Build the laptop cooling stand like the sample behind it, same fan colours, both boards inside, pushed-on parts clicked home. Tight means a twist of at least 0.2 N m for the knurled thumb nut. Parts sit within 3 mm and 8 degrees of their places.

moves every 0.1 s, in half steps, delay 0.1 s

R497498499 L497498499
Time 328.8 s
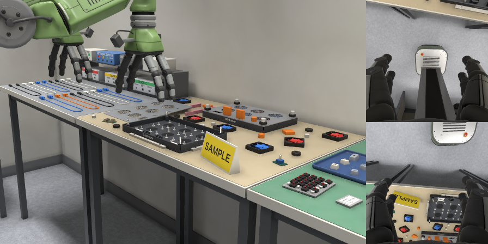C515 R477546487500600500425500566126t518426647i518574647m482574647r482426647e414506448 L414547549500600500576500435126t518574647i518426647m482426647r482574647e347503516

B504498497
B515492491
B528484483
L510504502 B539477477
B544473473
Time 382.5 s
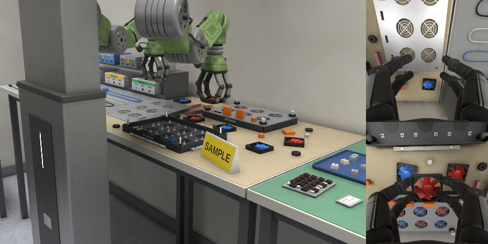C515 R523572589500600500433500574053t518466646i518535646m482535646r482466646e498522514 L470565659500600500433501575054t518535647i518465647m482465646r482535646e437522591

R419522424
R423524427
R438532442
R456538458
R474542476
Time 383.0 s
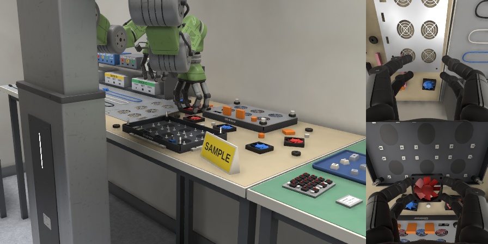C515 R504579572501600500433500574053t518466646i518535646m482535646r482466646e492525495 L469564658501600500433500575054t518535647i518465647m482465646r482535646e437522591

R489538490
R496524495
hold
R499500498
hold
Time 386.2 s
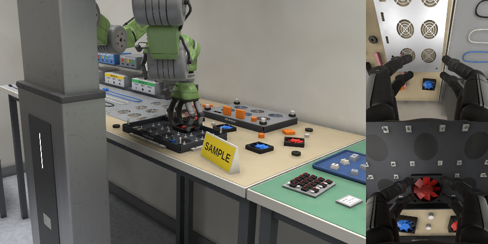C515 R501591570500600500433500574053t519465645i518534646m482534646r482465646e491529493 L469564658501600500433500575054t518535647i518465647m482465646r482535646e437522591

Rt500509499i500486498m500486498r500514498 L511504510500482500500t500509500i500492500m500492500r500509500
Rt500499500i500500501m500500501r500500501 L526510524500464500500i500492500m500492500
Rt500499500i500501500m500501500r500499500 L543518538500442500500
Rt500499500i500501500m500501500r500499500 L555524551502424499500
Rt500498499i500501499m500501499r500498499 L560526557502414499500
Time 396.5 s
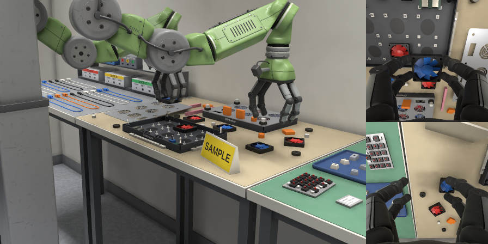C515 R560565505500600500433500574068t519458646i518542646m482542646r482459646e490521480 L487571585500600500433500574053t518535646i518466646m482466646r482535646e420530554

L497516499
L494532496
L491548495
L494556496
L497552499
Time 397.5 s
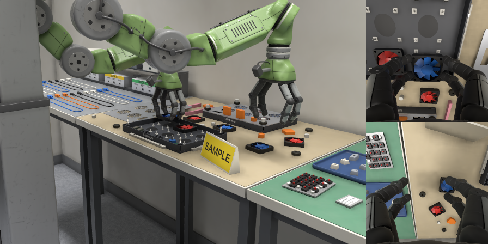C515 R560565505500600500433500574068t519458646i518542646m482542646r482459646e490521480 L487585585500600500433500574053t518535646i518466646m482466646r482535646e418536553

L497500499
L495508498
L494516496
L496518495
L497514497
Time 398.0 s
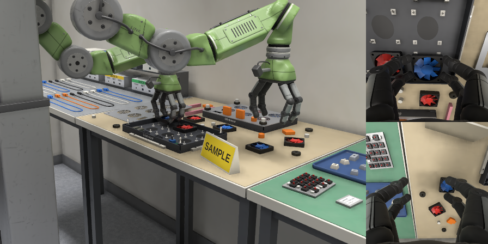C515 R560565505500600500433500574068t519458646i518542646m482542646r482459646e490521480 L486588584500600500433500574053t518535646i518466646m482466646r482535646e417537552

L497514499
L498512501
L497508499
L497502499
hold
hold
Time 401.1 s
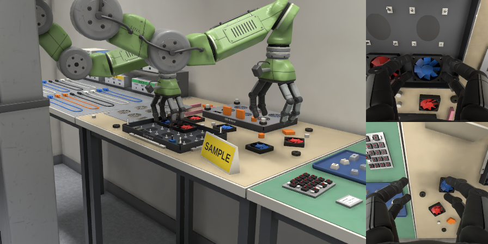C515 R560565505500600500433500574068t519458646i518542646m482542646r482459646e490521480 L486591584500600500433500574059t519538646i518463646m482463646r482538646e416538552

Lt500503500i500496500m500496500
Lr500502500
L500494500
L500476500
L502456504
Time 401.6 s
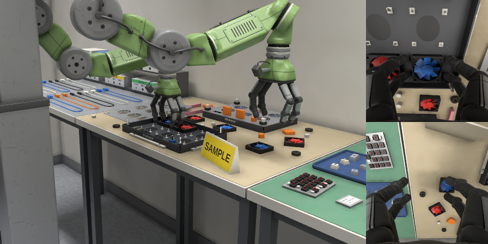C515 R560565505500600500433500574068t519458646i518542646m482542646r482459646e490521480 L486590584500600500433500574068t519542646i518458646m482458646r482542646e417537552

L518442523
L541440543500502500500
L566460567500506500500
L577486582500506500500
L577498582500504500500
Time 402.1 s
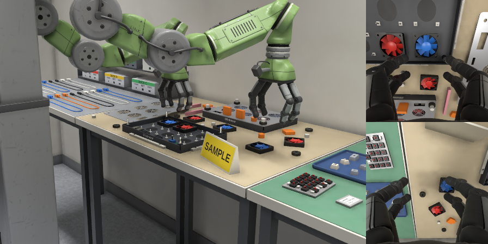C515 R560565505500600500433500574068t519458646i518542646m482542646r482459646e490521480 L494578593500600500434500575068t519542646i518458646m482458646r482542646e427532558

L568502571502504499500
L544514546
L518524523501502497500
L502520506
L498508501
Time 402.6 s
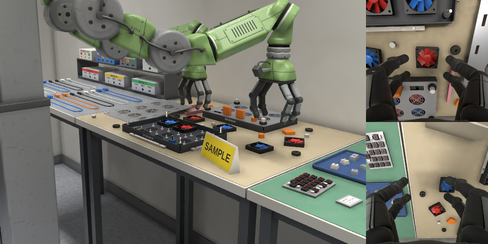C515 R560565505500600500433500574068t519458646i518542646m482542646r482459646e489521480 L509582608499600500437500578068t519542646i518458646m482458646r482542646e443524569

hold
hold
hold
hold
L497512499t500502500i500498500m500498500r500502500
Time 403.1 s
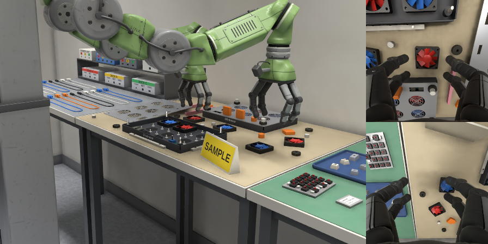C515 R560565505500600500433500574068t519458646i518542646m482542646r482459646e490521480 L509582608500600500437500578068t519542646i518458646m482458646r482542646e443525569

L497528499
L497538499
L498538501
L498534501
L498526501
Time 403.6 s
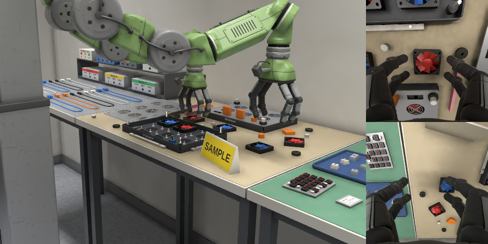C515 R560565505500600500433500574068t519458646i518542646m482542646r482459646e490521480 L509590608500600500437500578071t519544646i518456646m482456646r482544646e443526569

L497514499
hold
hold
Lt500497500i500503500m500503500r500497500
Lt500491500i500509500m500509500r500491500
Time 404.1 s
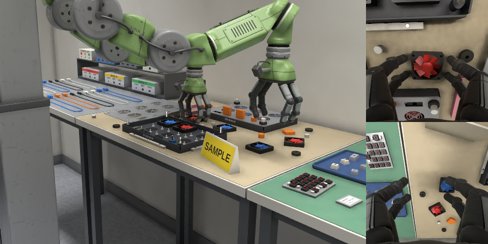C515 R560565505500600500433500574068t519458646i518542646m482542646r482459646e490521480 L509593608500600500437500578070t519543646i518457646m482457646r482543646e443527569

Lt500496500i500506500m500506500r500494500
Lt500483498i500524496m500524496r500476496
Lt500497500i500503500m500503500r500497500
Lt500495499i500508499m500508499r500491499
Lt500479495i500530492m500530492r500469492
Lt500465487i500549478m500549478r500451478
L497496499t500460484i500554472m500554472r500446472
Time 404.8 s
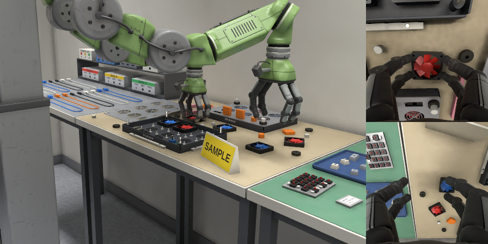C515 R560565505500600500433500574068t519458646i518542646m482542646r482459646e490521480 L509593608500600500437500578053t519535646i518465646m482465646r482535646e443527569

L497478499t500462485i500552474m500553474r500447474
L494456496t500464487i500551476m500551476r500449476
L482434484500498500500t500466487i500549477m500549477r500451477
L463426466t500467488i500548479m500548479r500453479
L440446443500498500500t500467489i500547480m500547480r500453480
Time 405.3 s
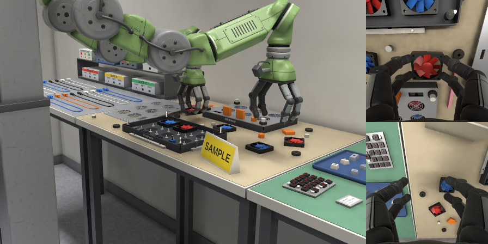C515 R560565505500600500433500574068t519458646i518542646m482542646r482459646e490521480 L506581605501600500436500577053t519534646i518465646m482465646r482534646e439527567

L421474423500496500500t500468489r500454480
L411494414
L411498414499496503500
L414500417
L418504420
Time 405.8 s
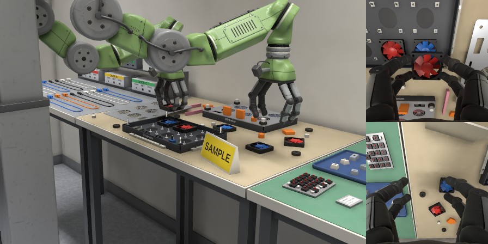C515 R560565505500600500433500574068t519458646i518542646m482542646r482459646e490521480 L485578584501600501434500575053t519534646i518465646m482465646r482534646e416535552

L432514433496498502500
L448524451
L470534471
L486538488
L497524497
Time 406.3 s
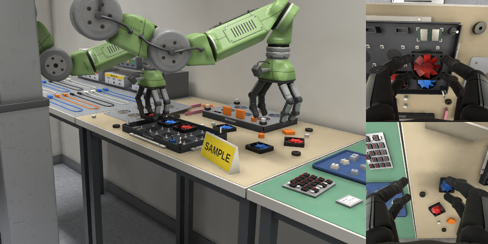C515 R560565505500600500433500574068t519458646i518542646m482542646r482459646e490521480 L474583573500600500433500574053t519534646i518465646m482465646r482534646e404538546

L497508499500498500500
hold
hold
L497508497
L495518498500498500500
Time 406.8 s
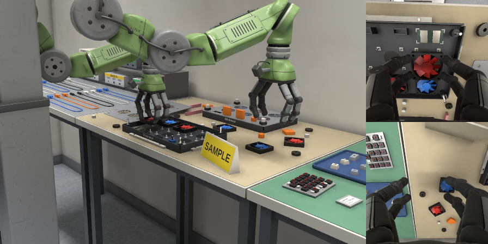C515 R560565505500600500433500574068t519458646i518542646m482542646r482459646e490521480 L474586573500600500433500574053t519534646i518465646m482465646r482534646e403539546

L496520500
L498516501
L498516501
L497514499
L497508499
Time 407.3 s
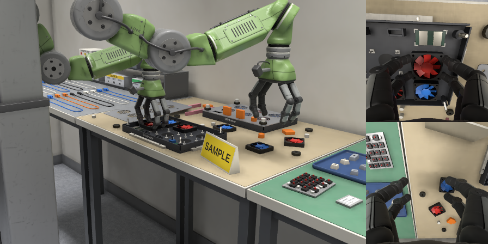C515 R560565505500600500433500574068t519458646i518542646m482542646r482459646e490521480 L473591573500600500432500573053t519534646i518465646m482465646r482534646e402540545

hold
L497502499
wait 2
L497508499
L497514499
L497518499
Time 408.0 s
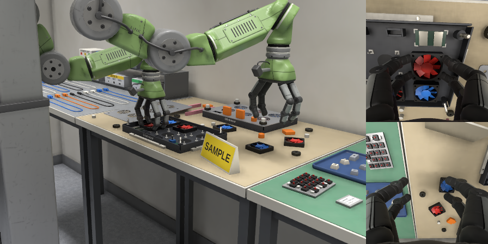C515 R560565505500600500433500574068t519458646i518542646m482542646r482459646e490521480 L474591573501600500432500573053t519534646i518465646m482465646r482534646e402540545

L496524500
L496528500
L496532500
hold
Lt500467489i500547480m500547480r500453480
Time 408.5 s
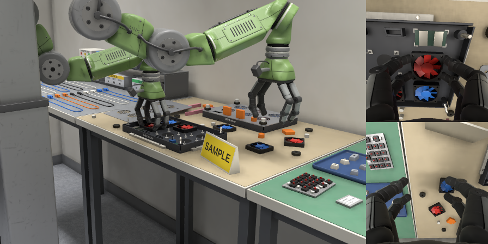C515 R559565505500600500433500574068t519458646i518542646m482542646r482459646e490521480 L474592573501600500432500573053t519535645i518466646m482466646r482535646e402540545

L496522500
L495512498
L495506498
L495500498
L495498498
hold
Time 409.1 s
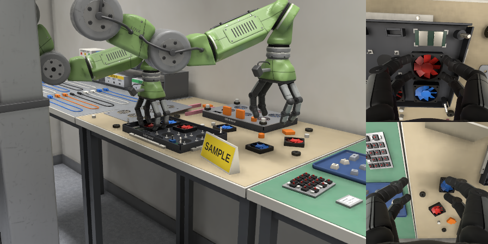C515 R560565505500600500433500574068t519458646i518542646m482542646r482459646e490521480 L474591573500600500432500573053t519535645i518466646m482466646r482534646e402540545

hold
hold
L497498499
hold
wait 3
R506504515500510500500t500499500i500502500m500501500r500498500 Lt500471491i500542484m500542484r500459484
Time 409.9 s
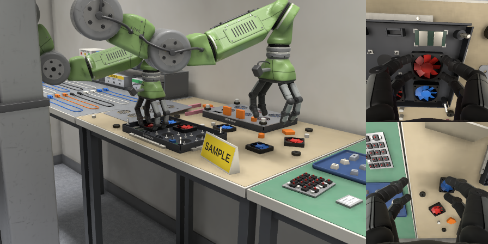C515 R560565505500600500433500574068t519458646i518542646m482542646r482459646e490521480 L474591573500600500432500573053t519534645i518466646m482465646r482534646e402540545

R518510531500524500500t500498500m500502500 Lt500488497i500519496m500519496r500481496
R534516553500538500500r500498500 Lt500501500i500500501m500500501r500500501
R545522570499550498500 Lt500501500i500499500m500499500r500501500
R554526584501558497500 L497500499t500501500i500499500m500499500r500501500
R556528589501562497500 Lt500501500i500499500m500499500r500501500
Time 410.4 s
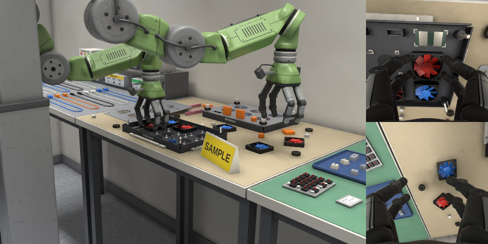C515 R570570520499600499464500593071t519456646i518544646m482544646r482457646e501518488 L473591573500600500432500573058t519537646i518463647m482463646r482537646e402540545

R559528590501566497500 Lt500504500i500496500m500496500r500504500
R556528589501564497500 L497496499t500505501i500495500m500495500r500505500
R550526581503556497500 L497478499
R541524565503548497500 L495456504m500498500
R524528540501534497500 L485436522
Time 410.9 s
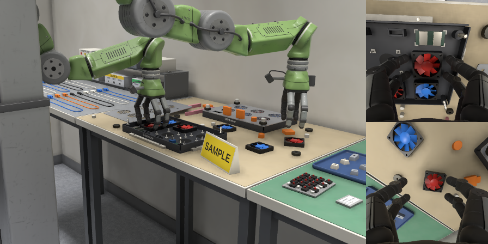C515 R584578541499600499516501599072t519456646i518544646m482544646r482457646e518509502 L473587573500600500432500573068t519542647i518458647m482458646r482542646e402539545

R510530518501518497500 L474426546
R500520504 L460438574
R498504501501502497500 L449456594
R497498499 L443468605501500502500
L445472609
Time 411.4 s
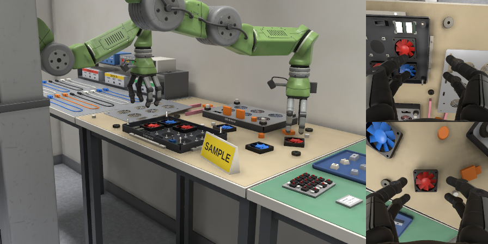C515 R585582544500600500524500597072t519456646i518544646m482544646r482457646e520508504 L463572593501600499432501573068t519542647i518458647m482458646r482542646e404533548

L445472609
L445470609
L445470609
L446470606
L447472599
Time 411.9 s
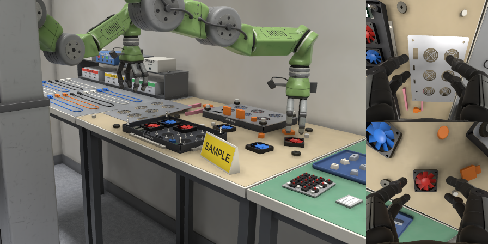C515 R585582544500600500524500597072t519456646i518544646m482544646r482457646e520508504 L449565621501600499432501573068t519542647i518458647m482458646r482542646e409526560

L453476588
Re503500501 L467496560e505478537
L482512534
L492514512
hold
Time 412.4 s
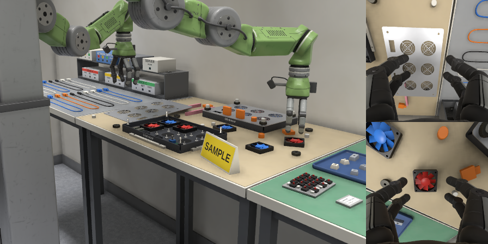C515 R585582544500600500524500597072t519456646i518544646m482544646r482457646e520509504 L442565635500600499432501573068t519542647i518458647m482458646r482542646e410523568

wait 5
L499500498
hold
hold
hold
R498512496
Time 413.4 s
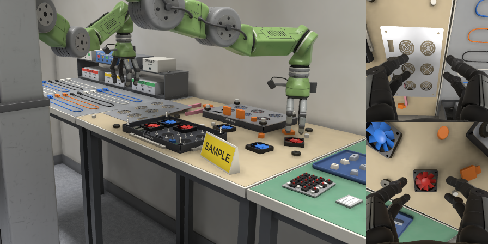C515 R585582544500600500524500597072t519456646i518544646m482544646r482457646e520509504 L442565635500600500432500573068t519542647i518458647m482458646r482542646e410523568

R499526494500502500500
R499536494
R499536494
R498534494
R498526496
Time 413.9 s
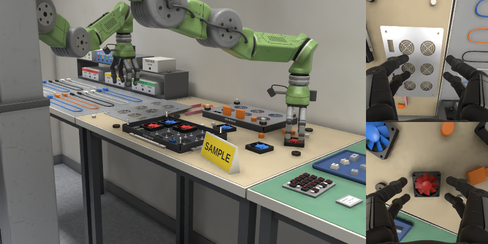C515 R586590543500600499525501597072t519456646i518544646m482544646r482457646e521510504 L442565635500600500432500573068t519542647i518458647m482458646r482542646e410523568

R497514499
hold
hold
hold
hold
Rt500503500i500497500m500497500r500503500
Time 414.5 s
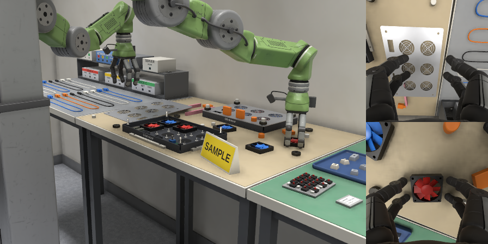C515 R585593543500600500525500597072t519456646i518544646m482544646r482457646e521510504 L442565635500600500432500573068t519542647i518458647m482458646r482542646e410523567

Rt500509500i500491500m500491500r500509500
Rt500501500i500498500m500498500r500502500
Rt500511499i500484498m500484498r500516498
Rt500502500i500498500m500498500r500502500
Rt500505501i500500501m500500501r500500501
Rt500514498i500480496m500480496r500521496
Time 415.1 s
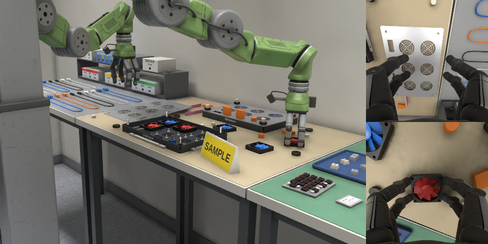C515 R585593543500600500525500597058t519463646i518537646m482537646r482463646e521510504 L442565635500600500432500573068t519542647i518458647m482458646r482542646e410523568

Rt500529491i500458485m500458485r500542485
R499494498t500539483i500444471m500444471r500554472
R499474498t500537485i500447474m500447474r500551475
R493450499502496499500t499533487i500451478m500451478r500548478
R467430499502484499500t499531489i500454481m500454481r500544481
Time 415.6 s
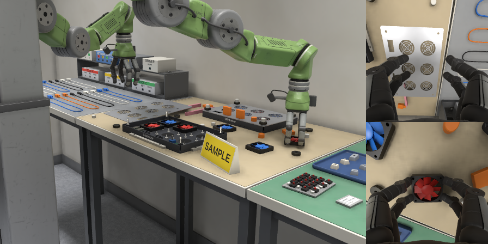C515 R586590543500600500525500597053t519466646i518535646m482535646r482466646e520510504 L442565635500600500432500573068t519542647i518458647m482458646r482542646e410523568

R433426496500470500500t500529490i500456482m500456482r500542483
R399450498498462501500t500528491i500457484m500457484r500541485
R377480497498458501500t500527491i500458484m500458484r500540485e409546470
R366498497499458503500
R367500499499458503500
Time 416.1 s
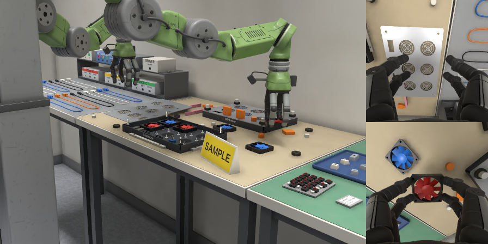C515 R563578542502600500496500600053t519466646i518535646m482535646r482466646e498520495 L442565635500600500432500573068t519542647i518458647m482458646r482542646e410523568

R367500499499458503500
R366502497499458503500
R364502498499458503500
R366502497499458503500
R370502497499460503500
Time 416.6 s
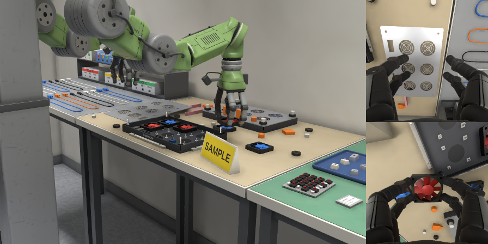C515 R529577542502600500459501591053t519466646i518535646m482535646r482466646e475525483 L442565635500600500432500573068t519542647i518458647m482458646r482542646e410523568

R377504499499462503500
R397512499499468503500
R422522497500474504500
R454534498500482504500
R480538498501488502500
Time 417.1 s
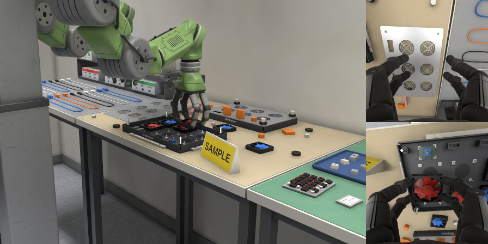C515 R503581542501600500435501576053t519466646i518535646m482535646r482466646e467526474 L442565635500600500432500573068t519542647i518458647m482458646r482542646e410523568

R493528499
hold
R499500498500498500500
Ri500457483m500457483
hold
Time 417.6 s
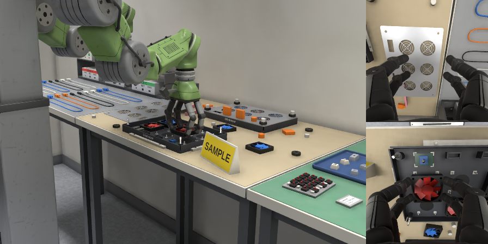C515 R501585542500600500432500573053t519466646i518535646m482535646r482466646e466527473 L442565635500600500432500573068t519542647i518458647m482458646r482542646e410523568

hold
R500508496500502500500
R500516496500504500500
R500520496
R501516497
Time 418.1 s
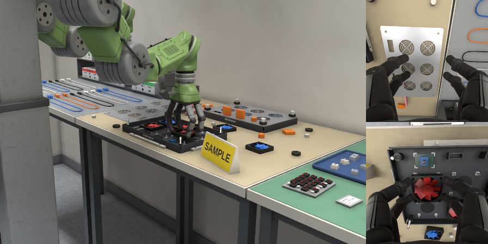C515 R501588541500600499433501574053t519466646i518535646m482535646r482466646e466528473 L442565635500600500432500573068t519542647i518458647m482458646r482542646e410523568

R501514497
R499512498
R499508498
hold
hold
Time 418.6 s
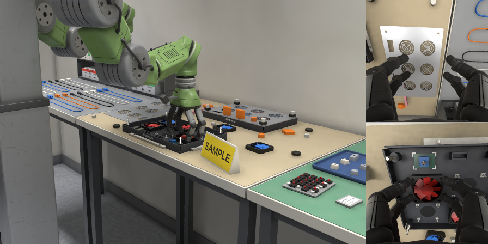C515 R502591541500600500433500574053t519466646i518535646m482535646r482466646e466529473 L442565635500600500432500573068t519542647i518458647m482458646r482542646e410523568

R498506496
R499512498
R498518496
R498522496t500529490i500456482r500542484
R498528496t500531489m500456482r500544482
R498532496t500532489i500455481m500455481r500545481
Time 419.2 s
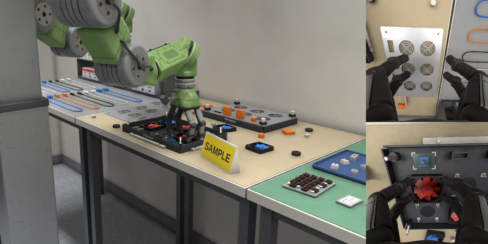C515 R502591542501600500433500574053t519465646i518534645m482535646r482466646e466529473 L442565634500600500432500573068t519542647i518458647m482458646r482542646e410523568

Rt500533489i500454481m500454481r500547480
Rt500534488i500452480m500452480r500548479
R498520494499500503500i500452479m500452479
R498512494
R498504496
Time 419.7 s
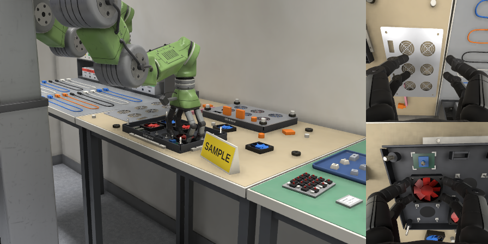C515 R502591542501600500433500574053t519465646i518534645m482534645r482465646e466529473 L442565635500600500432500573068t519542647i518458647m482458646r482542646e410523568

R498498496
R498496496
hold
hold
Rt500518496i500474493m500474493r500526493
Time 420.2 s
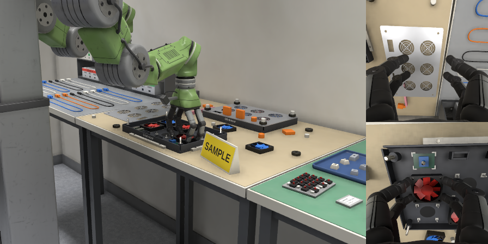C515 R502591541500600500433500574053t519465646i518535646m482535646r482465646e466529473 L442565635500600500432500573068t519542647i518458647m482458646r482542646e410523568

Rt500499500i500499500m500499500r500501500
Ri500501500m500501500r500499500
Rt500499500i500501500m500501500r500499500
Rt500499500i500501500m500501500r500499500
Rt500498500i500501500m500501500r500498500
Rt500495500i500505500m500505500r500495500
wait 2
Rt500499501
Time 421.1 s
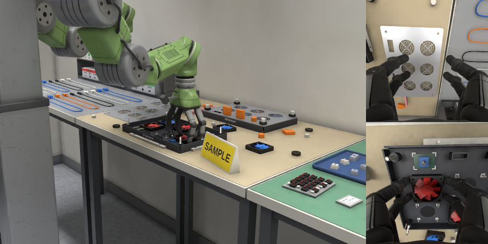C515 R501591541500600500433500574067t519459646i518541646m482541646r482459646e466529473 L442565635500600500432500573068t519542647i518458647m482458646r482542646e410523568

R499488498i500500501
R499468498m500500501
R513450494
R538438488500502500500
R568446481500504500500e516492521
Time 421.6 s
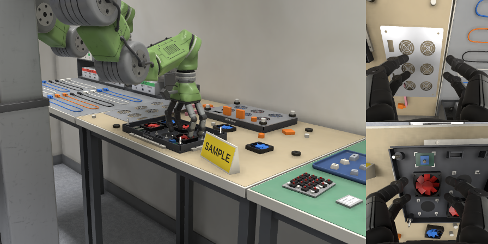C515 R503583541500600500433500574068t519458647i518542647m482542647r482458646e467526473 L442565635500600500432500573068t519542647i518458647m482458646r482542646e410523568

R596470474500504500500
R611492469500504500500
R617498467
R617500467497504499500
R615500468499504498500
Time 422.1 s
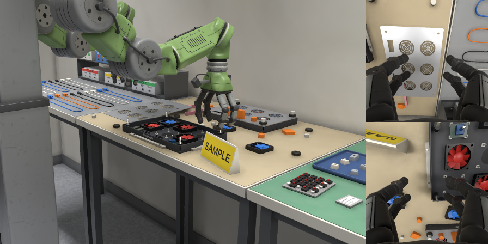C515 R530578534499600501435499576068t519458647i518542647m482542647r482458646e477526482 L442565635500600500432500573068t519542647i518458647m482458646r482542646e410523568

R609500470499504498500
R597502473499504498500
R572510480
R540522487500502496500
R515524494
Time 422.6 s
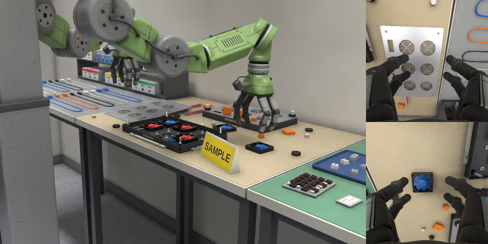C515 R554579528499600500438499578068t519458647i518542647m482542647r482458646e490525487 L442565635500600500432500573068t519542647i518458647m482458646r482542646e410523568

hold
hold
R498500501500500500500
hold
hold
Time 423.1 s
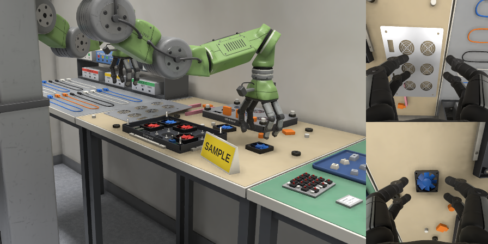C515 R555582528500600500438500579068t519458647i518542647m482542647r482458646e490526487 L442565635500600500432500573068t519542647i518458647m482458646r482542646e410523568

R499514498t499498500i500502500m500502500r500498501
R499528498
R499538498500502500500t500498500
R499538498
R497534499
